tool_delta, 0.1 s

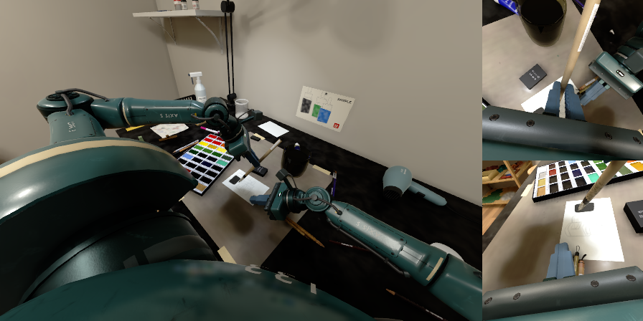R 44 459 320, -75 54 38, 46 0 89, 0. L 48 354 397, 54 84 2, 3 0 -100, 10. Base. Head 46 41. Camera 475, 0 66 75, 100 0 0

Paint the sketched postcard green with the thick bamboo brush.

R497500501500499500500 L500508507500500501490 B500500500
